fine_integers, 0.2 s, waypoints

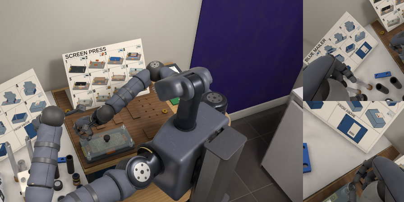R 498 111 64, -2 13 -99, 99 14 0, 8, tips 17 31 107, 18 62 108, 6 45 64, -10 42 57, -22 41 52. L 400 310 321, -1 0 -100, -97 25 0, 14, tips 15 -27 124, 15 -67 125, 6 -43 74, -10 -40 66, -21 -39 60. Base. Camera -383 739 1311, 46 -57 -68, -73 -67 7
49835,11081,6407,-19873,-22969,-1349,772,1697,3074,10658,1808,6215,10809,643,4477,6440,-1001,4228,5729,-2182,4144,5185,40039,31049,32080,19164,-24830,-30,1366,1505,-2662,12411,1504,-6732,12543,592,-4325,7367,-1012,-4040,6603,-2131,-3876,5978,0,0,0

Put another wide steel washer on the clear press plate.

49849,11105,6231,-19878,-22971,-1341,0,1666,3348,10473,1898,5657,10552,645,4486,6442,-1011,4251,5725,-2151,4145,5174,40029,31032,32087,19166,-24830,-31,1368,1523,-2649,12415,1485,-6701,12537,576,-4321,7317,-1016,-4041,6599,-2055,-3892,5935,-1,2,1
